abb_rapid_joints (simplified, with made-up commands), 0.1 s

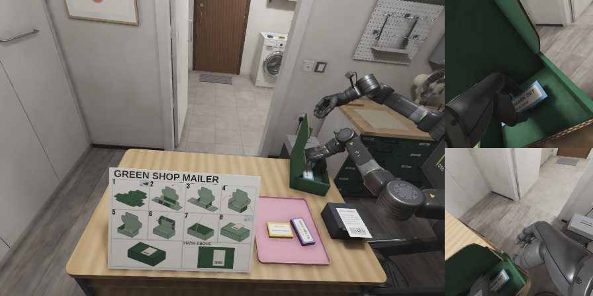R joints 100 48 -74 106 65 -89 128, 564 -194 1100, 38 53 -76, 55 -79 -28, 22, tips 15 29 125, 21 65 125, 4 65 125, -13 66 122, -28 68 110. L joints 83 9 -83 83 43 -87 73, 561 -32 903, -1 6 -100, -100 -3 1, 41, tips 15 -17 125, 21 -73 125, 4 -73 125, -13 -71 121, -28 -70 110. Torso joints 264. Base. Camera 804 836 1564, 15 -78 -61, -96 -27 10
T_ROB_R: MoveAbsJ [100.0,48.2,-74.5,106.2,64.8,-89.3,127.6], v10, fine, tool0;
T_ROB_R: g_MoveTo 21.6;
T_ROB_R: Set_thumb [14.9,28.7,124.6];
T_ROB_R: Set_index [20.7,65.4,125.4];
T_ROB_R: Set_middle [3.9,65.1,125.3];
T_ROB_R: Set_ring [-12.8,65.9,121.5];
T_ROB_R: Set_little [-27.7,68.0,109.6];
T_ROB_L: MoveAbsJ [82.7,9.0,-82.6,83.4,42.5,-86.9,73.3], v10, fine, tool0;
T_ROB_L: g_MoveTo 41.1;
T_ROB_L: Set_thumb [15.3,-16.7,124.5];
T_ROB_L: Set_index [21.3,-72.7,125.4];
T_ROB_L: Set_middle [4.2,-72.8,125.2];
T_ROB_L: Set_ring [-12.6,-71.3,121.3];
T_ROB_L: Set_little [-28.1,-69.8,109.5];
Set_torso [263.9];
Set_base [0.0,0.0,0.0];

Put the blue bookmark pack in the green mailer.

T_ROB_R: MoveAbsJ [102.3,44.8,-75.7,103.4,66.4,-92.7,134.3], v150, fine, tool0;
T_ROB_R: g_MoveTo 21.4;
T_ROB_R: Set_thumb [15.0,28.5,124.6];
T_ROB_R: Set_index [20.7,64.8,125.5];
T_ROB_R: Set_middle [3.9,65.3,125.3];
T_ROB_R: Set_ring [-13.0,66.2,121.6];
T_ROB_R: Set_little [-27.6,67.8,109.5];
T_ROB_L: MoveAbsJ [80.8,9.1,-83.7,82.9,40.6,-85.1,74.1], v150, fine, tool0;
T_ROB_L: g_MoveTo 26.5;
T_ROB_L: Set_thumb [15.4,-28.4,123.3];
T_ROB_L: Set_index [21.1,-65.6,124.1];
T_ROB_L: Set_middle [4.2,-69.8,124.8];
T_ROB_L: Set_ring [-12.5,-69.6,120.8];
T_ROB_L: Set_little [-27.9,-70.4,109.5];
Set_base [0.1,-0.1,0.0];
